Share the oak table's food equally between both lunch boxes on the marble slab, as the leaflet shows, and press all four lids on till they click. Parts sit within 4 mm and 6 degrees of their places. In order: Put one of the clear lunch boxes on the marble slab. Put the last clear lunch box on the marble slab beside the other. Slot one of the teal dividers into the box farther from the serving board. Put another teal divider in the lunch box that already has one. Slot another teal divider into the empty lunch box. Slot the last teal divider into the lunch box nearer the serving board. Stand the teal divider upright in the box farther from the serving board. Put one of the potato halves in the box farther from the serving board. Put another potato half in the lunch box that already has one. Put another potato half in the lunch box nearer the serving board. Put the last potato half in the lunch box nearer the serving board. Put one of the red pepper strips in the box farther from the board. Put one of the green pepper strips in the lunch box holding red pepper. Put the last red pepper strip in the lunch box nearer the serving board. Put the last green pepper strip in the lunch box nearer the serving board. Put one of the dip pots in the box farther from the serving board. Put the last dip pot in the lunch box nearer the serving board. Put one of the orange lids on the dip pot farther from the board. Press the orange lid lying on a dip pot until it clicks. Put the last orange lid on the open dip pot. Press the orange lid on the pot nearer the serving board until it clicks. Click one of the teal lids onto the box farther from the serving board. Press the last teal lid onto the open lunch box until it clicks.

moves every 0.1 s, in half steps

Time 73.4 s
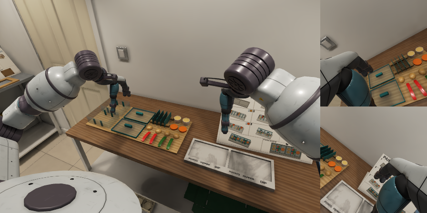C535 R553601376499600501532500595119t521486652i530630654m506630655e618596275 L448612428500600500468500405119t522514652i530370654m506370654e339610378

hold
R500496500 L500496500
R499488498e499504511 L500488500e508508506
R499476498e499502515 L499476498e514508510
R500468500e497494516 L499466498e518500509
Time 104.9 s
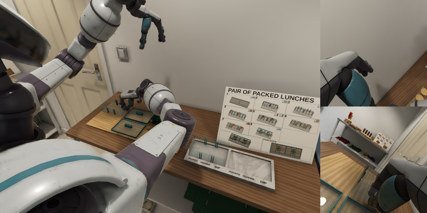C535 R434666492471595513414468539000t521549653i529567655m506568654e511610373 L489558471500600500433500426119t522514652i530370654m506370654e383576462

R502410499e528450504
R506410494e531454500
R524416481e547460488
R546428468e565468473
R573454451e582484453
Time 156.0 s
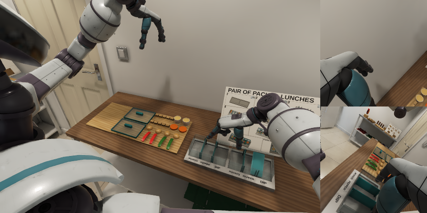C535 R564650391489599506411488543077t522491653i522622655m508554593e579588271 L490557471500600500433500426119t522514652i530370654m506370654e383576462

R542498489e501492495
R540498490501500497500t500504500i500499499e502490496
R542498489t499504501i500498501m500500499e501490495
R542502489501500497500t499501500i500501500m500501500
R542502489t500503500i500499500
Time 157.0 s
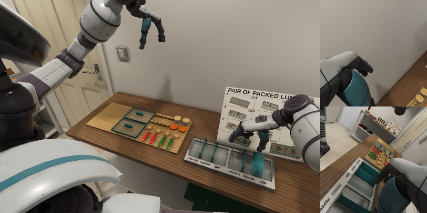C535 R586650386494599508411491544064t521501653i521615655m508555593e580586269 L489557471500600500433500426119t522514652i530370654m506370654e383576462

R539500488501500495500t500504500i500492500
R542502489503502493500t500507500i500490500e501490495
R541504487502502492500t500504500i500497500
R538506489t500506500i500498500
R534508491501500495500i500497500
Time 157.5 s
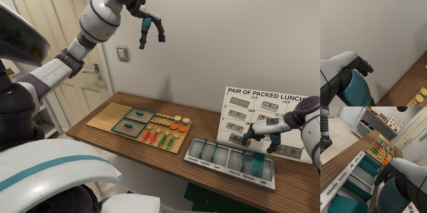C535 R597651382499600510410494544052t521508653i521607655m508555593e580585268 L489557471500600500433500426119t522514652i530370654m506370654e383576462

R528514492501500495500t500507500i500492500
R524520493t500508500i500491500
R514522496501500497500t500511500i500491500
R506520499t500503500i500498500m500499499
R500514500t500498500i500499500m500499500
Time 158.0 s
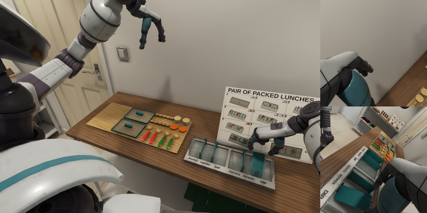C535 R602656381501599511410496544037t522518654i522597655m508554593e579587269 L490557471500600500433500426119t522514652i530370654m506370654e383576462

Rt500499500i500498500
Rt500504500
Ri500495499m500500499
Rt500501500i500498500m500501500
R500512500t500502500i500499500
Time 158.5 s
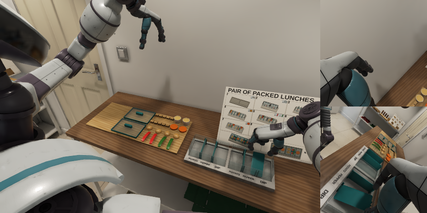C535 R602656381502599511410497544033t521520654i522593655m508554592e579587269 L489557471500600500433500426119t522514652i530370654m506370654e383576462

R500526500i500498500
R500532500t500500499i500499500
R500528500t500502500e499506503
R500524500i500501500e499502503
R498520501
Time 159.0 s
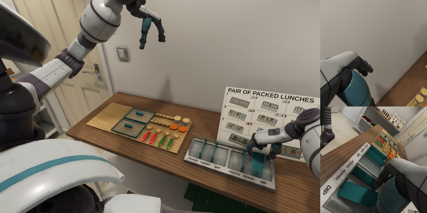C535 R602663381502599511410497544031t521522653i522593655m508555593e579590270 L490557471500600500433500426119t522514652i530370654m506370654e383576462

R498514501
hold
hold
Rt500503500i500497500
Rt500505500i500494500
Rt500505500
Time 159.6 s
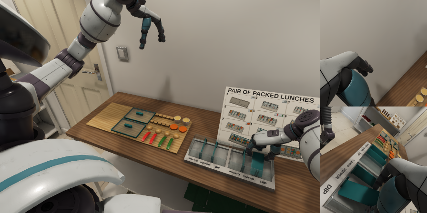C535 R601664381502599511410497544028t522525654i522591655m508555593e579590270 L490557471500600500433500426119t522514652i530370654m506370654e383576462

Rt500505500i501494500
Rt500503499i500496499m500500499
Rt500508498i501492498m500500496
Rt500512497i501488497
Rt501512498m500500496
Rt501512498m500500496
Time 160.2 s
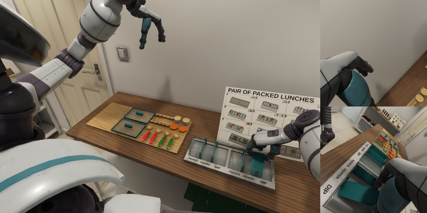C535 R601664381502599511410497544024t521527653i522588654m508555589e579590270 L490557471500600500433500426119t522514652i530370654m506370654e383576462

Rm500500496
Rm500500496
hold
Rm500500496
R500498500
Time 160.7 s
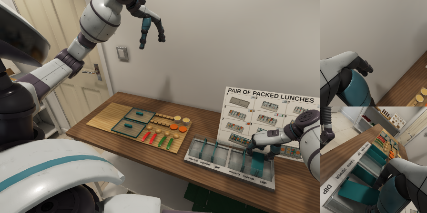C535 R601664381502599511410497544024t521527653i522588654m508555584e579590270 L490557471500600500433500426119t522514652i530370654m506370654e383576462

R500492500m500500496
R499486498t500506499i500494499m500501497
R499482498
R499480498t500500501i500500501m500501498
R500470500t500498501i500502501m501500500
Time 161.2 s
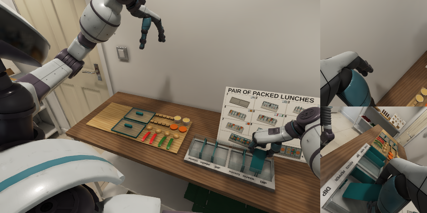C535 R601661381502599511410497544009t522537651i524578653m509556579e579589269 L489557471500600500433500426119t522514652i530370654m506370654e383576462

R500462500t500499501i500501501m500500501
R500458500t500501500i500499500m500499502
R502458499i500498500m500499502e503476493
R502456499t499499501i499503501m500499513
R500456500t500502501i500500501
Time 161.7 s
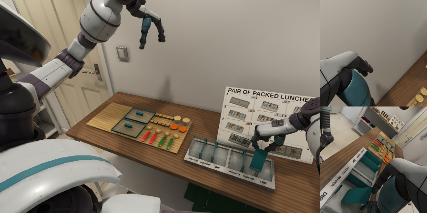C535 R602650381502599511410497544009t522537652i524578654m509554583e580584268 L489557471500600500433500426119t522514652i530370654m506370654e383576462

R498458501i500499501
R500472500t500504500
R500488500t499505500i500496500
Ri500496500
Rt500504500i501496500
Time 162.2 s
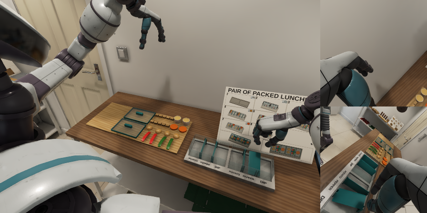C535 R601644381502599511410497544003t521542653i524576655m509555592e580583267 L489557471500600500433500426119t522514652i530370654m506370654e383576462

Rt500504500i500496500
Rt500504500i500496500
Rt500504500i500496500
Rt500504500i500495500
Rt500498500i500501500
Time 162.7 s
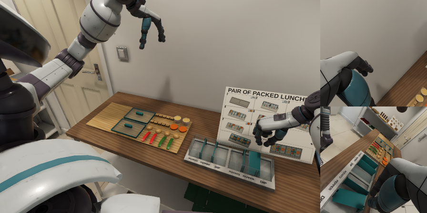C535 R601644381502599511410497544000t521547653i524570655m509555592e580582267 L489557471500600500433500426119t522514652i530370654m506370654e383576462

R497506499502500503500t500493500i499506500
R491510501502498508500t500489500i499510500
R488514500503498510500t500488500i499512500
R487514501503498510500t500488500i499512500
R488516500502498511500t500488500i498512500
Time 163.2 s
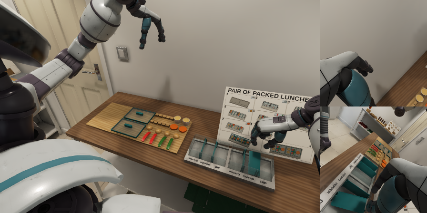C535 R599646381496599513410491543011t521536653i523580655m509555593e580585267 L490557471500600500433500426119t522514652i530370654m506370654e383576462

R488514500502498511500t500488500i498511500
R487514501502500511500
R488514500503500510500
R488514500503500510500
R488514500503498510500
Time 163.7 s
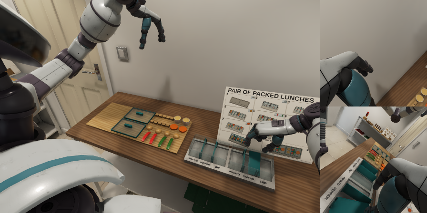C535 R595650381486598515411481542030t521523653i522593655m509555593e579589268 L490557471500600500433500426119t522514652i530370654m506370654e383576462

R487516501502498511500
R488514503502498511500
R488514503502500511500
R489514502503500510500
R493508500
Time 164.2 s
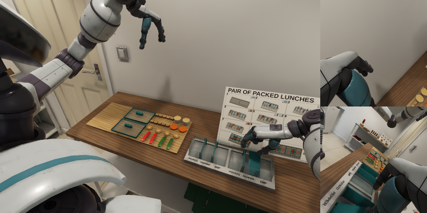C535 R592654382477596517413472541030t521523653i522593655m509555593e578593269 L490557471500600500433500426119t522514652i530370654m506370654e383576462

hold
hold
hold
R500512500
R500520500e500502504
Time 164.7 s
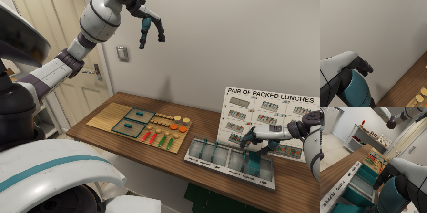C535 R591654382476596517413471540030t521523653i522593655m509555593e578594269 L489557471500600500433500426119t522514652i530370654m506370654e383576462

R500524500498500501500
R500520500
R499516498
R500510500
R500504500
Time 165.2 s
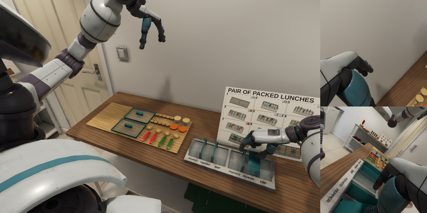C535 R591659382476596517413471541030t521523653i522593655m509555593e578595270 L490557471500600500433500426119t522514652i530370654m506370654e383576462

R500502500
hold
hold
R503500501
R507500500
R509500499
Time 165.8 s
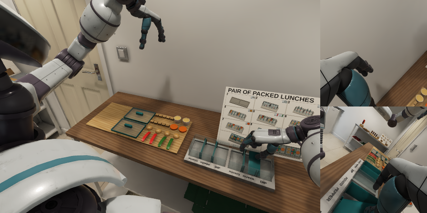C535 R592659382476596517413471541030t522523653i522593655m509555593e578595271 L489557471500600500433500426119t522514652i530370654m506370654e383576462

R509502499
R511502498
R510502497
R510502497
R508502498
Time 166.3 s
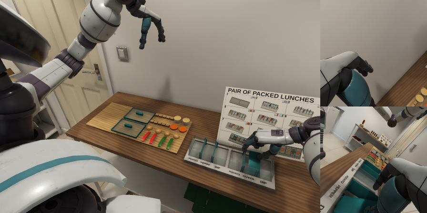C535 R594659381476596517413471541029t522524653i522593655m509555593e578595271 L489557471500600500433500426119t522514652i530370654m506370654e383576462

R506502499t499497501
hold
Rt499497500
hold
R500500500
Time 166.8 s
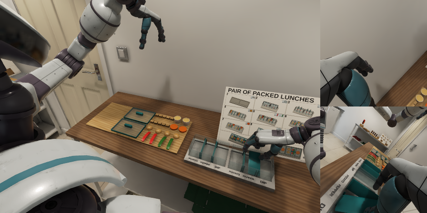C535 R595660381476596517413471541032t521521653i522593655m509555593e578595271 L489557471500600500433500426119t522514652i530370654m506370654e383576462

R501490502t499500500
R501480502498498497500t500503500i500497500
R500484500493494485500t501506500i501496500
R500498500487490475500t501506500i501494500e507468508
R503506501484490470500i501494500
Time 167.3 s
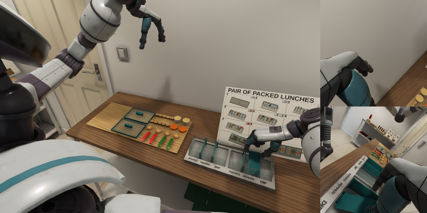C535 R596658381487599510409485538025t521526653i522588655m509555593e579591272 L489557471500600500433500426119t522514652i530370654m506370654e383576462

R504508502485490472500t500504500i500495500
R503506501491494482500t500504500
Rt500504500i500498500
R502500499499500498500t500502499i500497499
Rt500505499i501493499m500500498
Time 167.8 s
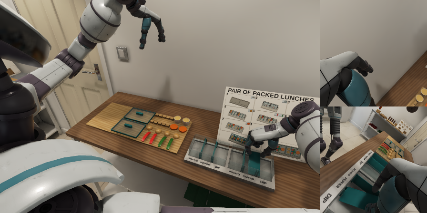C535 R597659380499600504406497535017t522531653i523583655m509555593e579588273 L490557471500600500433500426119t522514652i530370654m506370654e383576462

R500502500t500501500i500499500m500500501
R500508500t500504500i500497500m500500499
R502514499t500499501i500504501m500500501
R502516499i500503500
R502512499499502498500
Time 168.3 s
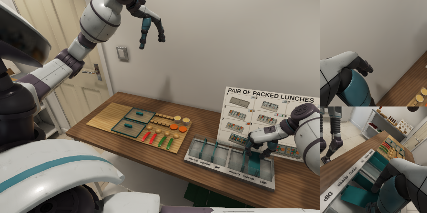C535 R597661380498600504406497535016t522532654i523583655m509555592e579589274 L490557471500600500433500426119t522514652i530370654m506370654e383576462

R500510500
R500508500
hold
hold
hold
R503502498501504502500
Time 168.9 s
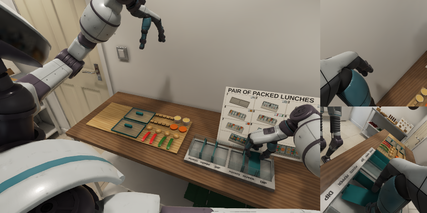C535 R597663380499600504407498536017t522532654i523584655m509555592e579590274 L489557471500600500433500426119t522514652i530370654m506370654e383576462

R509502495501508502500t499500499
R511500496500510500500
R511500496500512500500
R508500493500512500500
R507502491500510500500
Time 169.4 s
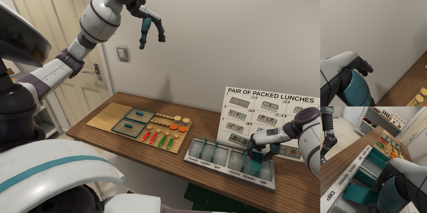C535 R600663379499600504411497545017t521532653i523584655m509555592e579590271 L490557471500600500433500426119t522514652i530370654m506370654e383576462

R503504489e500494484
R496508486e500494484
R493508485
R493508485
R493506485
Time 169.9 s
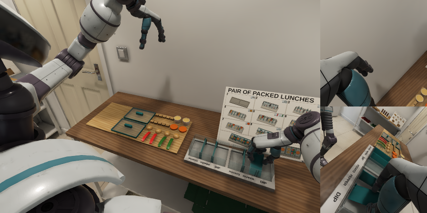C535 R599665375499600504411498546017t521532653i523584655m509555592e579589267 L489557471500600500433500426119t522514652i530370654m506370654e383576462

R493506488
R496504493
hold
hold
hold
R498502501
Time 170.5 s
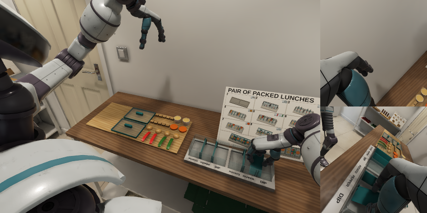C535 R598665374499600504411497546017t521532653i523584655m509555592e579590265 L490557471500600500433500426119t522514652i530370654m506370654e383576462

R498502501502500499500i500499500
R498502501t500504500i500496500
hold
Ri500496500
Rt500504500i500495500
